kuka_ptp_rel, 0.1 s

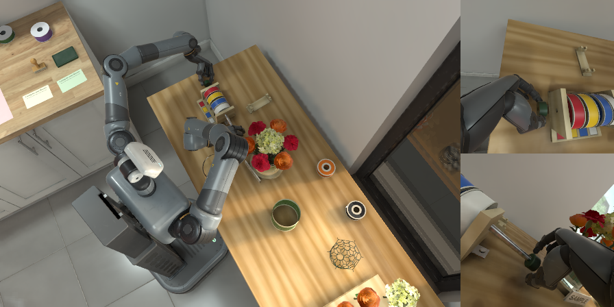R joints 121 11 -112 100 -115 96 -39, 488 28 37, 47 -26 -85, 75 -38 53, 28, tips 17 16 124, 26 77 125, 6 44 75, -13 40 67. L joints 93 79 -108 79 145 -63 19, 571 327 50, -50 -61 -62, -80 5 60, 13, tips 16 -26 123, 25 -66 125, 6 -45 64, -14 -42 57. Torso joints 580. Base. Camera 42 -502 1558, 22 30 -93, 73 -68 -4

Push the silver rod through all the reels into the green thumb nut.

R: GRIP(28.2)
L: PTP_REL {A1 -0.02, A2 -0.04, A3 0.01, A4 -0.05, A5 0.01, A6 -0.01, A7 -0.01}
L: GRIP(0.0)
